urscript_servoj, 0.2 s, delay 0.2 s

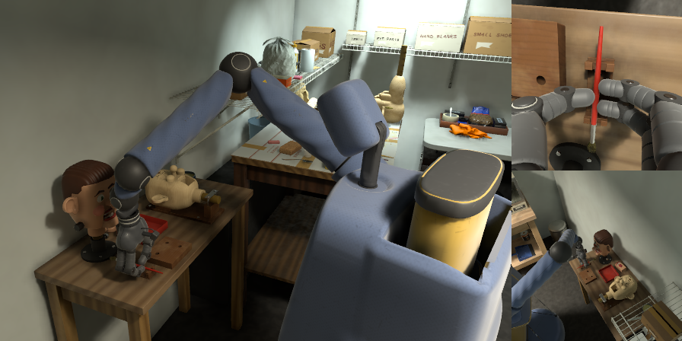R joints 125 -7 -120 100 -59 28 86, 649 200 20, 4 -13 -99, -31 94 -13, 3, tips 0 -14 159, 15 11 160, -15 11 160. Torso joints 460. Base. Camera -248 813 813, 55 -73 -41, -79 -61 3
servoj([2.1772, -0.1303, -2.0867, 1.7408, -1.0368, 0.4868, 1.5007])
rq_move(250)
set_thumb([0.000, -0.014, 0.159])
set_index([0.015, 0.011, 0.160])
set_middle([-0.015, 0.011, 0.160])
set_torso([0.460])
set_base([0.000, 0.000, 0.0000])

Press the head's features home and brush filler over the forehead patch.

rq_move(255)
set_thumb([0.000, -0.010, 0.157])
set_index([0.015, 0.008, 0.158])
set_middle([-0.015, 0.008, 0.159])
set_base([0.000, 0.000, -0.0003])
